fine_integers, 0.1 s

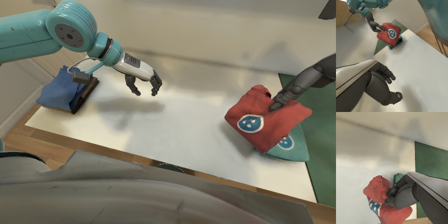R 384 -226 205, -48 39 -79, 61 -50 -62, 0, tips 15 37 125, 22 52 126, 3 50 125. L 400 140 142, 0 0 -100, -28 96 0, 37, tips 15 -21 124, 21 -73 125, 4 -73 125. Base. Head 12 62. Camera 178 13 453, 46 10 -88, 21 -98 0
38403,-22643,20519,-22745,-10789,3766,0,1525,3744,12537,2161,5152,12603,282,4951,12488,40002,13968,14205,-4429,31079,-17,3674,1531,-2096,12432,2106,-7278,12538,409,-7261,12497,0,0,0,2102,10824

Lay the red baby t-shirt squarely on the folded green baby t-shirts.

37436,-24540,20646,-22194,-12121,4216,0,1972,7401,10701,1853,2650,11270,489,3933,11910,40000,13970,14206,-4430,31077,-9,3662,1530,-2107,12433,2109,-7272,12540,413,-7255,12501,-1,-2,0,2098,10817
